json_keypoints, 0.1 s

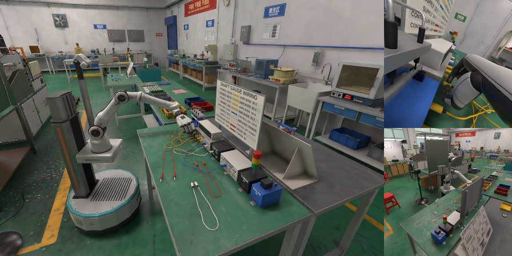R 845 -61 855, 38 -20 -90, 33 -88 34, 0, tips 25 52 154, 26 79 157, 9 64 89, -15 61 79, -31 60 72. Base. Camera 807 -1428 1554, 2 91 -42, 100 -2 0
{"arm": {"points": [798.7, -36.4, 962.9, 841.4, -52.0, 851.4, 848.0, -69.6, 858.2], "thumb": [25.1, 51.5, 154.2], "index": [25.9, 79.3, 156.5], "middle": [9.4, 63.9, 88.6], "ring": [-14.6, 61.1, 79.0], "little": [-31.2, 59.5, 71.8]}, "base": [0.0, 0.0, 0.000]}

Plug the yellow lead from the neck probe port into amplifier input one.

{"arm": {"points": [801.6, -34.4, 963.0, 844.3, -49.8, 851.5, 851.3, -67.4, 858.4], "thumb": [26.1, 61.0, 150.2], "index": [27.9, 69.8, 151.5], "middle": [9.4, 63.9, 88.5], "ring": [-14.9, 61.6, 78.7], "little": [-30.5, 59.4, 71.7]}, "base": [0.1, 0.0, 0.000]}
